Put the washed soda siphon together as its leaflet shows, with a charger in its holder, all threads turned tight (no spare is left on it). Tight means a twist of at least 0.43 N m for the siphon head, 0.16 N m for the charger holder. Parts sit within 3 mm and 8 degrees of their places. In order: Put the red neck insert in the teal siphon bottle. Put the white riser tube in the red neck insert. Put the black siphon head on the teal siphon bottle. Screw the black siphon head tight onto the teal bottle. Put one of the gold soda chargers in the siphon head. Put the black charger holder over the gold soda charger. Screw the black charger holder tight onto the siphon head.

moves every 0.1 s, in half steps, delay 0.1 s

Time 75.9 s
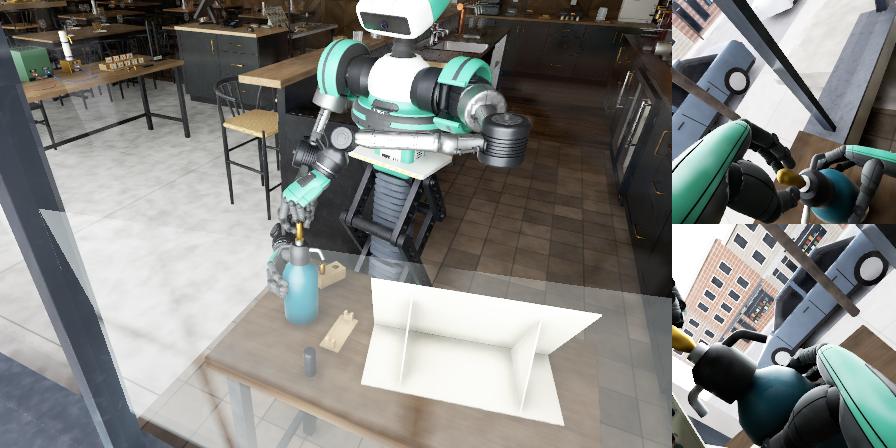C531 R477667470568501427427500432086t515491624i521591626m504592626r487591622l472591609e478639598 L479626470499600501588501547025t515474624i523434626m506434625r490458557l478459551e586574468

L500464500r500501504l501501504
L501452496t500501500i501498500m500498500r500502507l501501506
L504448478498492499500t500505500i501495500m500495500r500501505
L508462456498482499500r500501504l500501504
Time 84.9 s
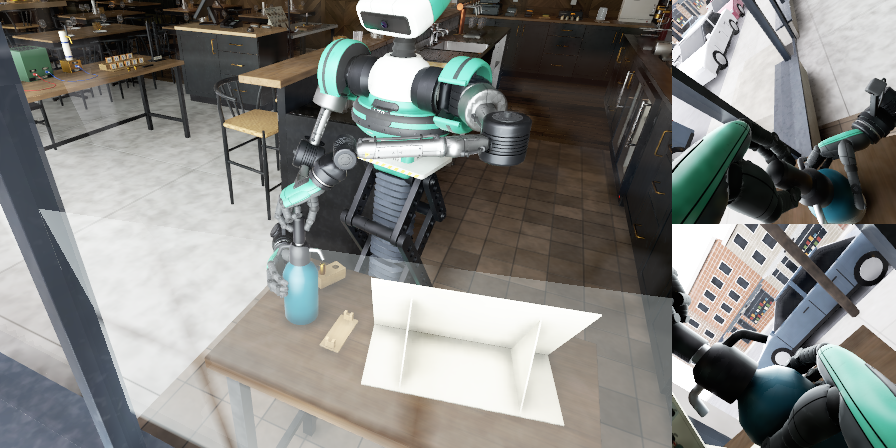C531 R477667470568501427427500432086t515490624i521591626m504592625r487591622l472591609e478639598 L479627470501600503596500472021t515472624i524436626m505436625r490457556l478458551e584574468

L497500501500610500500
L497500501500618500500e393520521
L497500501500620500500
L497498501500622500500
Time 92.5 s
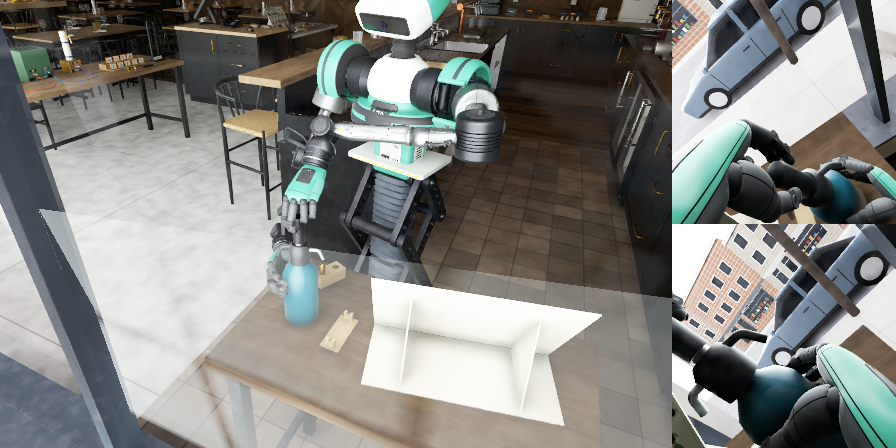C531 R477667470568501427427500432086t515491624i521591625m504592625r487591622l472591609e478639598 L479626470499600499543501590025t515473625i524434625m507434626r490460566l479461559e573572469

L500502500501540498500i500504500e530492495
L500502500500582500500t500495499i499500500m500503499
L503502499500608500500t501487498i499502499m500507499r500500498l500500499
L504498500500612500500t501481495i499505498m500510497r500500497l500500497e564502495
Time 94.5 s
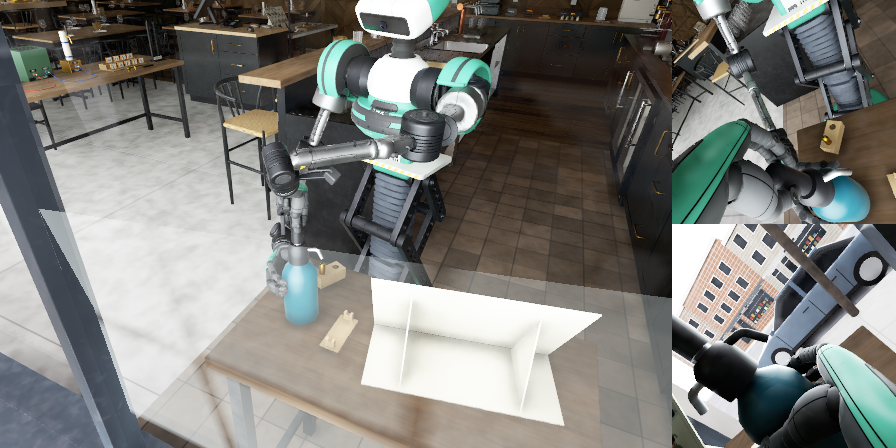C531 R477667470568501427427500432085t516491624i521592625m504592625r488591622l472591609e478639598 L479627470499600500489500401020t516471624i524438625m505435626r490457556l478458551e546577481

Lt497490497i500502499m500507497
Lt500498500i500501500m500502500
Lt501500500i500499500m500499500
Lt500501500i500498500m500498500
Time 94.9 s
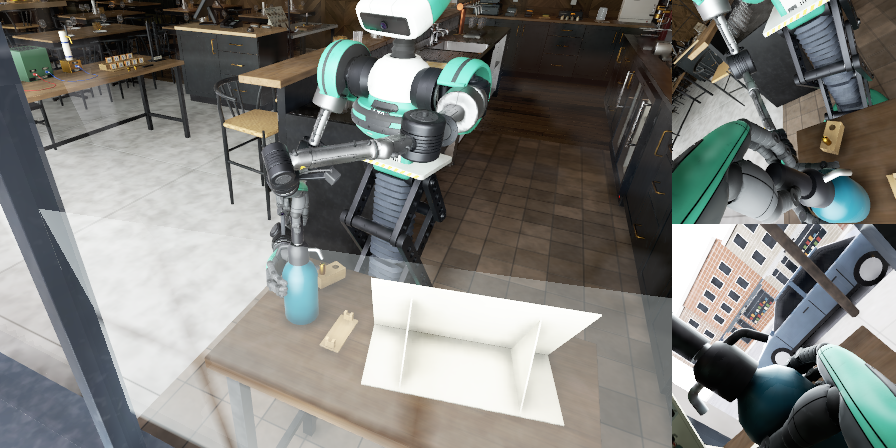C531 R477667470568501427427500432085t516491624i521592625m504592625r488591622l472591609e478639598 L479627470499600500489500401022t517473625i524437625m505434626r490457556l478458551e546577481

L500500500500488500500t500501500i500498500m500498500
Rt499512502m501496500 L500502500500448500500t499502500i500497500m500497500e561502464
L501502498500408500500t499503499i500496500m500497500
L505500498500386500500
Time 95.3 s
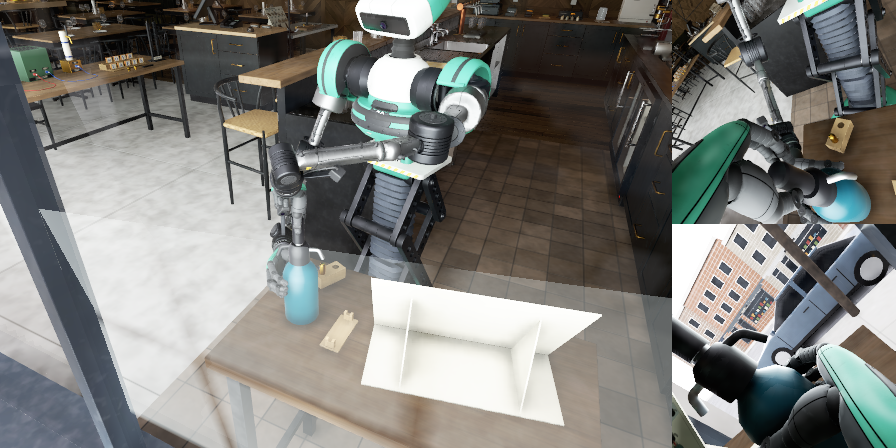C531 R477667470568501427427500432084t515492624i521591625m504592625r488591622l472591609e478639598 L478627470500600500520500402028t516475624i524433625m505431626r490457556l478458551e556577475

L504498500501382503500t500501500e631502455
L502498501501382503500i500499500r500502503l500501503
L501498503501384503500t499500500r500501503e604476480
L499498502501392503500i500499500m501500499r500502506l501502506
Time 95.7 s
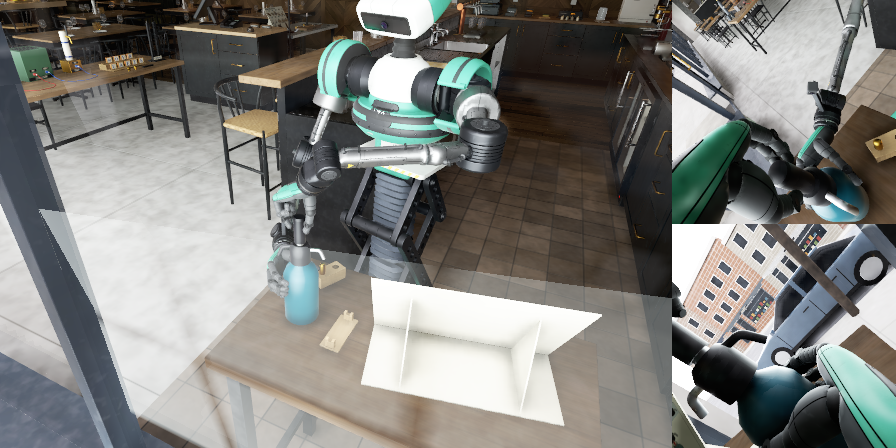C531 R477667470568501427427500432084t514492624i521590625m504591625r488591622l472591609e478639598 L479627470500600499584500446031t516476624i524431625m505430626r490458558l478459553e580576469

L499498502501402503500t499500500r500501503l500501504
L500500500499406502500l500500503
Rt502512502r499497500 L502500501499410502500r500500502l500500502
L501500503500408500500e504504500
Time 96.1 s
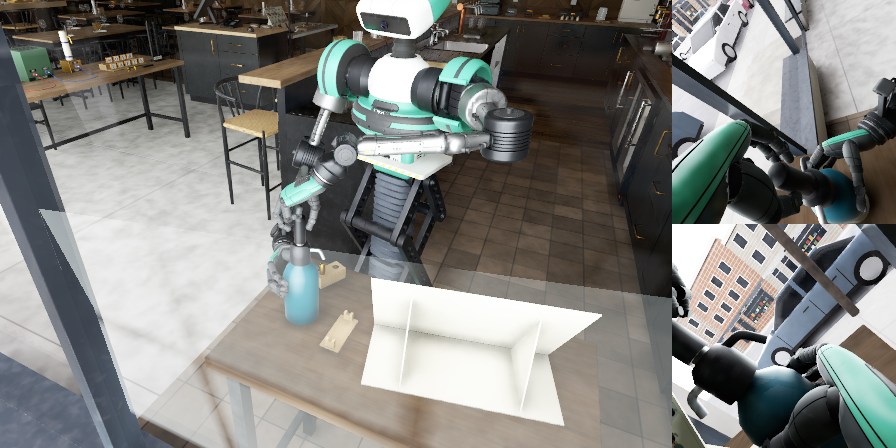C531 R477667470568501427427500432084t514492624i521590625m504591625r487591622l472591609e478639598 L479627470499600500600501509032t515477624i524431625m506430625r490459562l478460557e588570468

L499500502500398500500r500500502
L498500499500388500500r500500502l501500501
L496496499498384499500r500500502
L498498499498392499500t500497500i500502500m500503500r500501503l501501501
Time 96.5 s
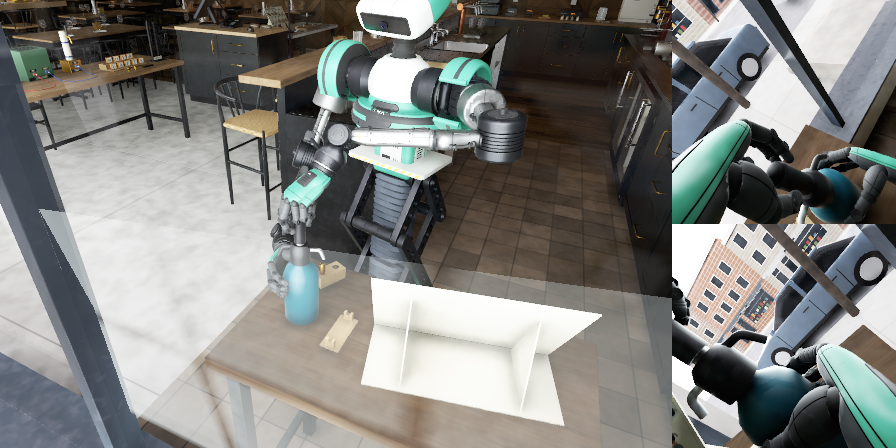C531 R477667470568501427427500432084t515492624i521590626m504591625r487591622l472591609e478639598 L479627470499600501568500573031t515476624i524431625m506430625r490459564l479460559e580572468

L500498500496430499500t500495500i500508500m500508500r500501502
L500498500i500504500m500504500
Lt500499500i500504500m500504500
L503500499501510498500t500498499i499500500m500501499
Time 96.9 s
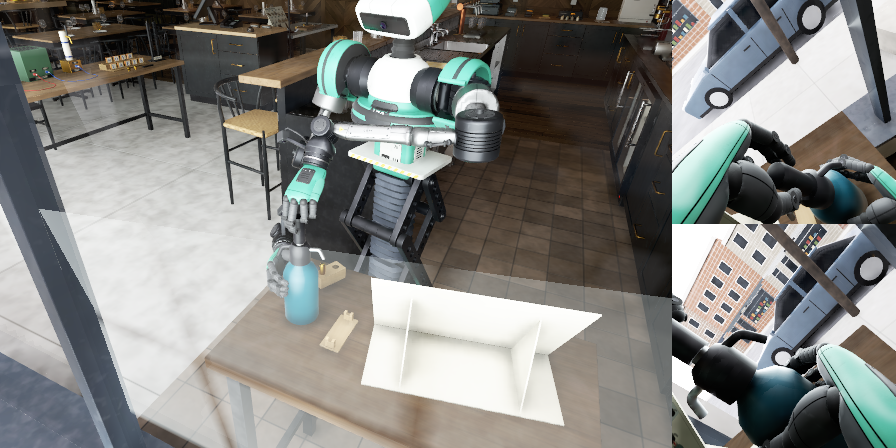C531 R477667470568501427427500432084t515492624i521590626m505591625r487591622l472591609e478639598 L479627470499600499543501590025t515474625i524436625m506434625r490460566l479461559e573572470

L502502501501548498500t501491498i499503500m500504499r500499498l500499499
L502502501500588500500t501483495i499506498m500507497r500500497l500500497
L502500501500610500500t501481495i499508498m499509497e574500492
L503500499500612500500i499508497r500500497l501500497
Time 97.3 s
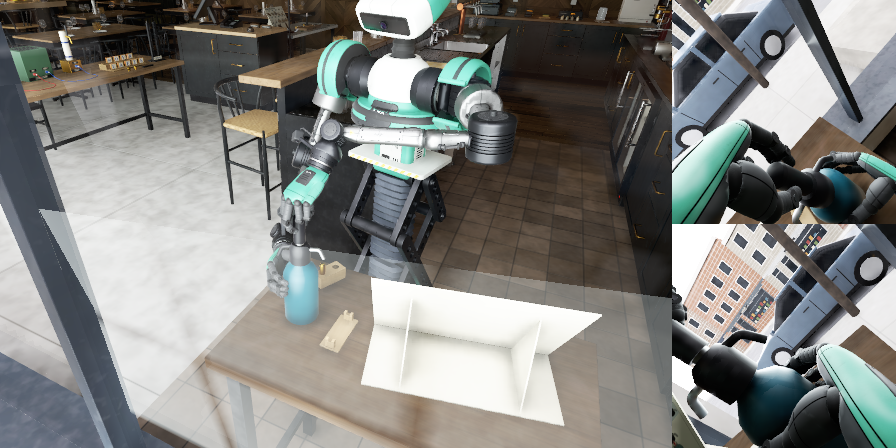C531 R477667470568501427427500432084t515492624i521590626m505591625r487591622l472591609e478639598 L479627471500600499580500559021t516472624i524437625m506435625r490460564l479461557e583573468

L501498498501606503500t500483495r500500497e539490498
L499498497501600503500t499483495m500509497r500500497l501499498
L499498497501594503500r500500497l500500498
L499498497501594503500
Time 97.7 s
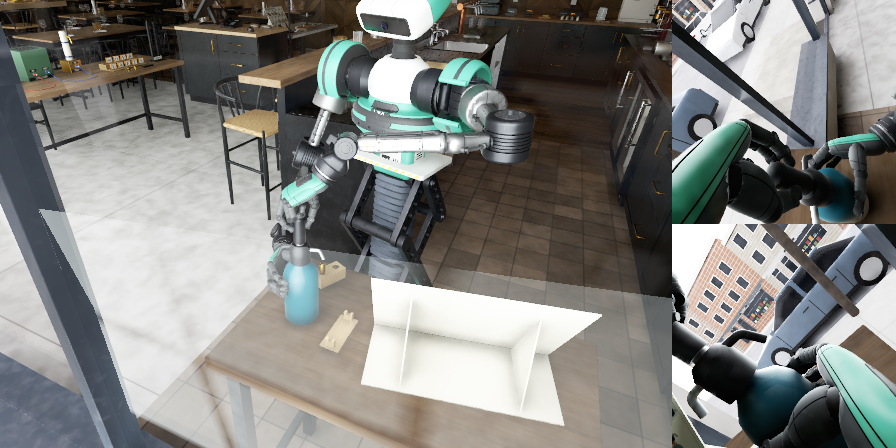C531 R477667470568501427427500432084t515492624i521590626m505591625r487591622l472591609e478639598 L479627470500600499600500494021t517472624i524437625m506435625r490460560l479460554e587573468

L499498497501596503500t498483495r500499497l500500498
L498500499500604500500
L497500501500612500500e409520514
L497500501502618501500r499499498l500499499
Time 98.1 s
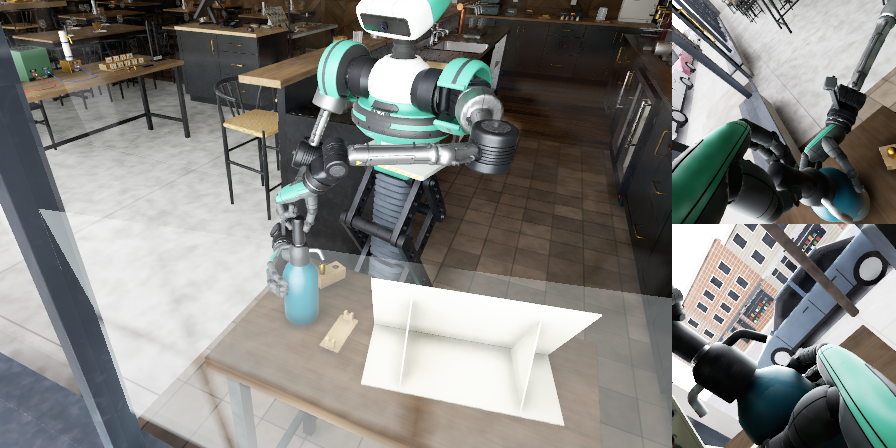C531 R477667470568501427427500432083t516493624i521591625m505591625r487591622l472591609e478639598 L479627470499600499573500432021t517472624i524437625m506435625r491459558l479460552e576579469

Rm499497500r501497500 L497500501502618501500
L499500502501618498500e362486551
L499498502501612498500t497483495r500498499l500499499
L499498502501574498500
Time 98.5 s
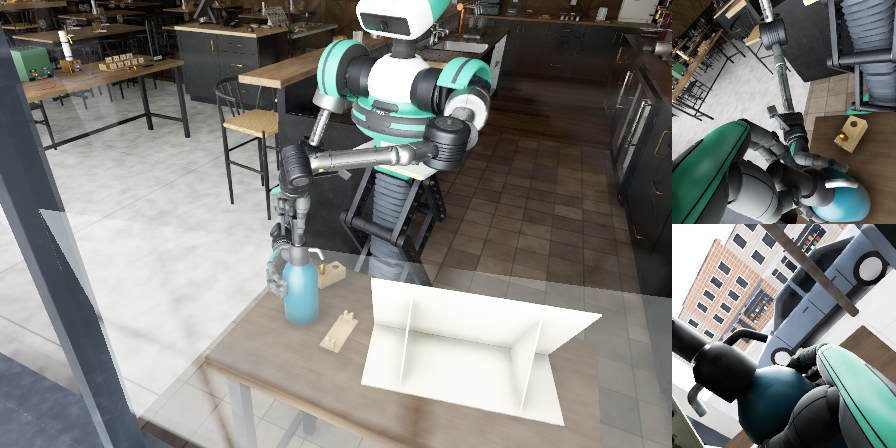C531 R477667470568501427427500432083t516493624i521591625m504591625r487591622l472591609e478639598 L479627469499600500503500400021t516471624i524437625m506435625r490458556l478459551e551577478

L500498504500532500500
Rt499511502
Lt498486496i499506499m500508497
Lt498489497i499505499m500507497
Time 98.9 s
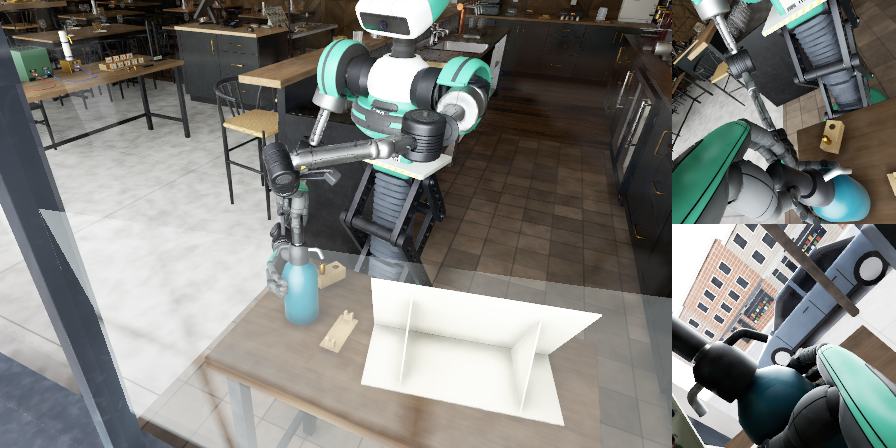C531 R477667470568501427427500432084t516493624i521591625m504591625r487591622l472591609e478639598 L479627470499600500489500401021t515472624i524437625m506435625r490457556l478459551e547577481

L497498501t499494499i500502500m500504499
Lt500499500i500500499m500501500
Lt500501500i500499500m500499500
Lt500501500i500499500m500498500
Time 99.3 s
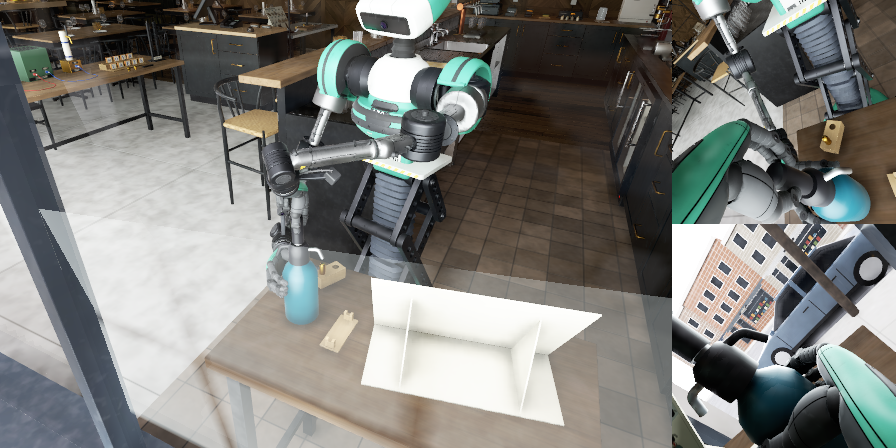C531 R477667470568501427427500432084t516493624i521591625m504591625r487591622l472591609e478639598 L479627470499600500489500401024t516473625i524436625m506434626r490457556l478459551e546577481

L500500500500476500500t499502500i500498500m500498500
L500502500500434500500t499502500i500498500m500497500e578506455
L503502499500398500500t499502499i499498499
L505500498502384501500
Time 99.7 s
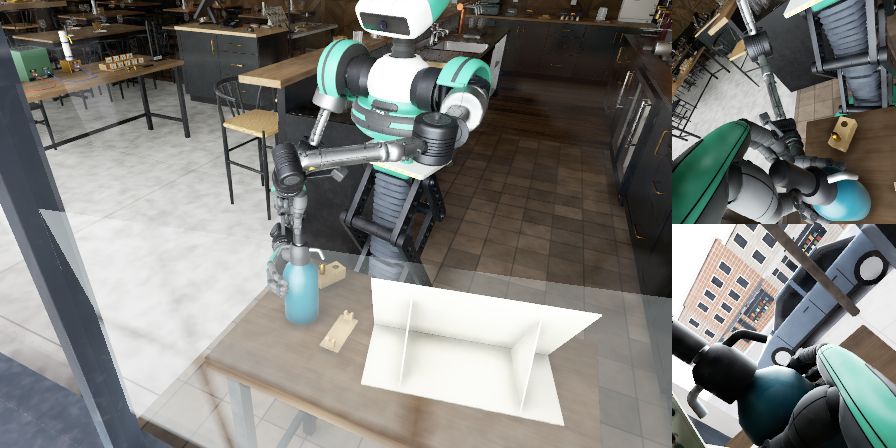C531 R477667470568501427427500432084t515492624i521590626m504591625r487591622l472591609e478639598 L479627470500600499526499403029t515475624i524433625m506431626r490457556l478459551e559578474

L504498500502382501500e625498461
L502498501501382503500i500499500r500501502l500501501
L501498503501388503500t500500501l501502502e596470484
L499498502501396503500i500499501r500502506l501502505
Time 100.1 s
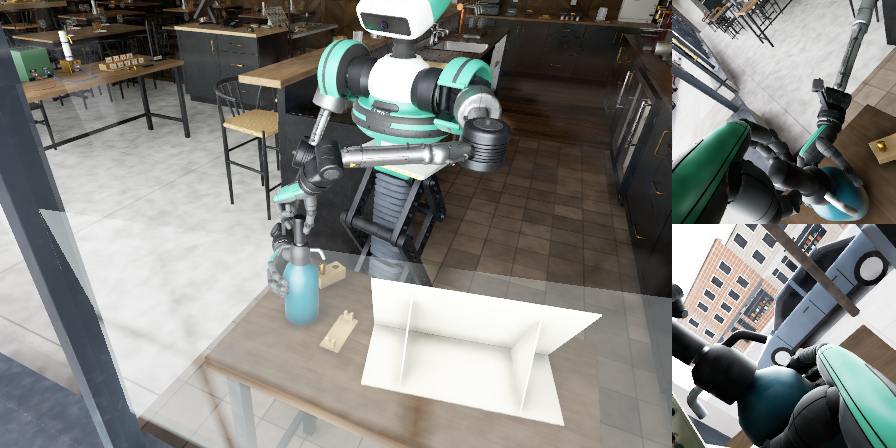C531 R477667470568501427427500432084t515492624i521590626m504591625r487590622l472591609e478639598 L479627470500600499587500451030t515476624i524432624m506430626r490458557l478460552e581575468

L499498502501404503500i500499501r500501504
L499500502499408502500i500499501
L499500502499410502500r500500502l500500502e511486500
L499500502500406500500e494514500
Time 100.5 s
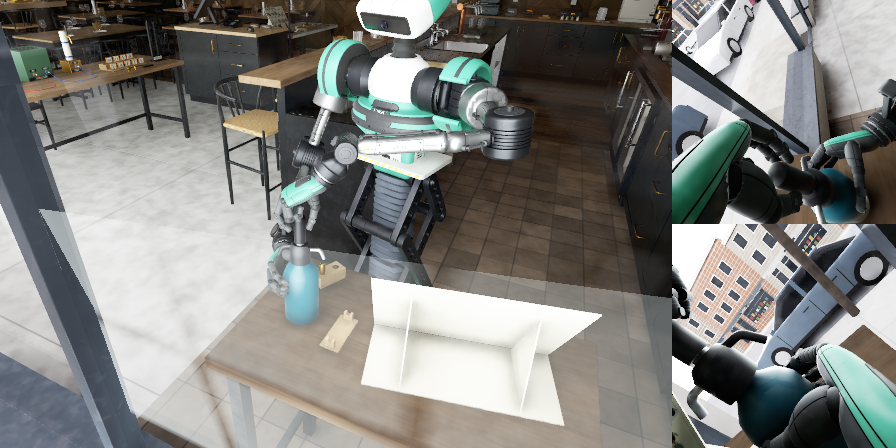C531 R477667470568501427427500432084t515492624i521590626m504591625r487590622l472591609e478639598 L479627470499600500599501513031t515476625i524431626m506430626r490459562l479461556e587569468

L500500500500396500500r500500502l500500502
L499498497498386499500r500500502
L498498499498382499500r500500502l500500502
L498498499498402499500t500494500i500506500m501506500r500501503
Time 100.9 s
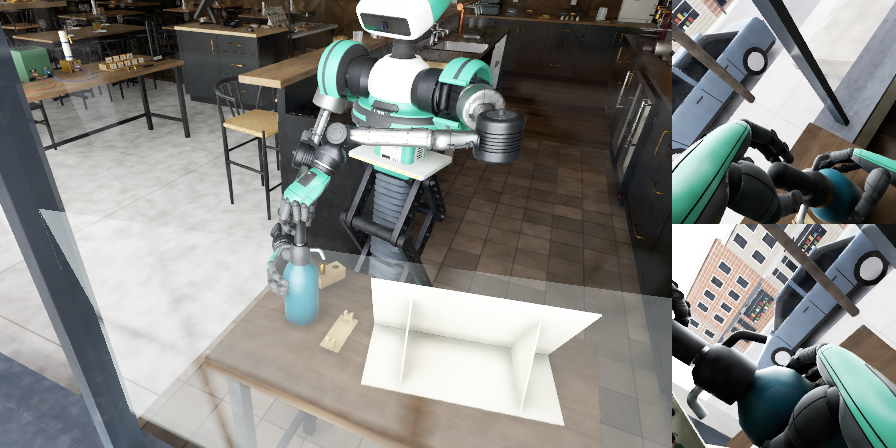C531 R477667470568501427427500432084t515492624i521590626m504591625r487590622l472591609e478639598 L479627470499600500564500577031t515476625i524430626m506430626r490459564l478461558e579572469

L500498500498444499500r500501502
Lt500494500i500506500m500506500
Lt500496499i500502499m500502499
L501502498499520497500t501489497i499504498m499505497r500500498l501500499
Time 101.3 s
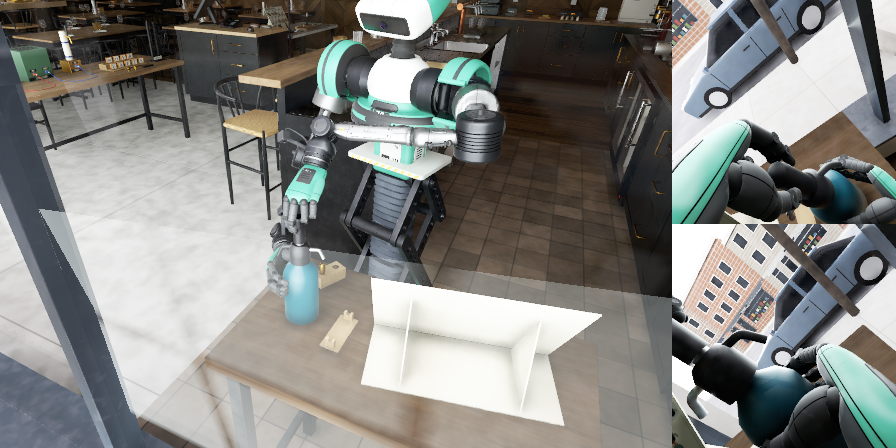C531 R477667470568501427427500432084t515492624i521590626m504591625r487590622l472591609e478639598 L479627470499600500543501590024t515473625i524436626m506434626r490460566l478461559e573573469

L500502500499562497500t502482494i499507497m499508496r500500497l501500497e543496493
L500502500500596500500t502480494i499508498m499509496
L503500499502612501500i499508498m500509497r500500497
L503500499501610503500r500500497l501499498e553496497
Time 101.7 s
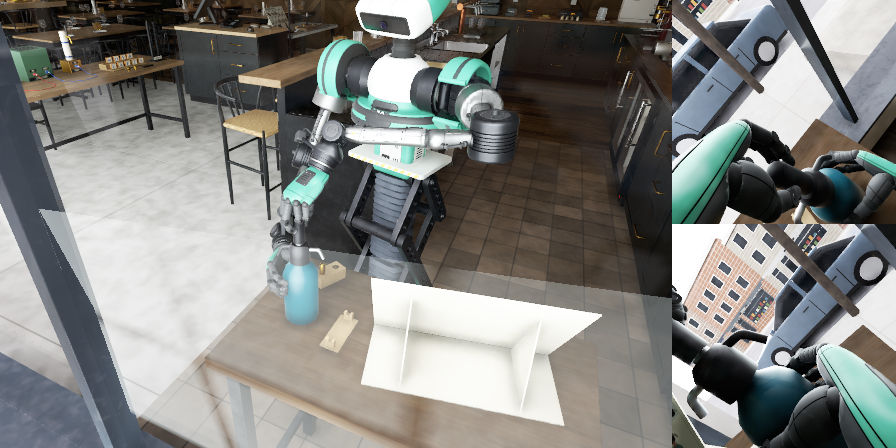C531 R477667470568501427427500432084t515492624i521590626m504591625r487590622l472591609e478639598 L479627470500600500584500555021t516471624i524436625m506435625r490460563l479461556e584573468

L501500498499602502500l501499498
L498498499499594502500t500481494r500500497l500499498
Rt502512503i499492500m501497500 L498500499502592501500
L499500497502594501500r500499497l500500498e476520501
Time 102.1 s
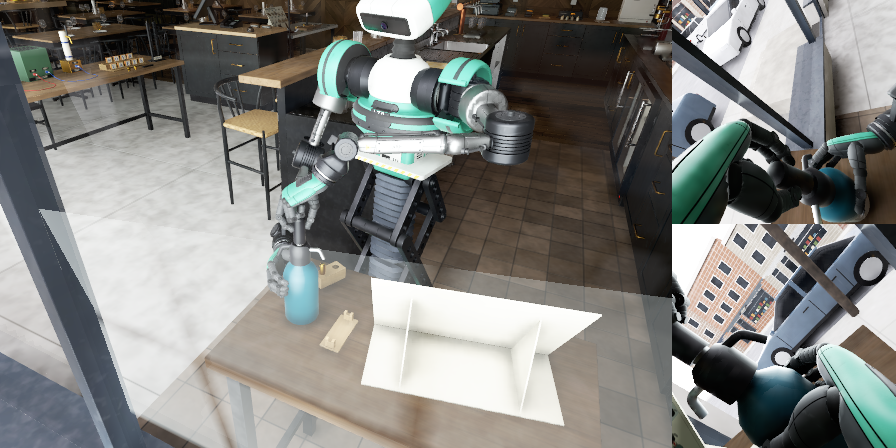C531 R477667470568501427427500432084t515492624i521590625m504591625r487590622l472591609e478639598 L479627470500600499600500491021t516472624i524436625m506435625r490460560l479460554e587574468

L499500497502598501500
L498500499502606501500l500499498e428520508
L497500501502612501500r499499498
L497500501502618501500
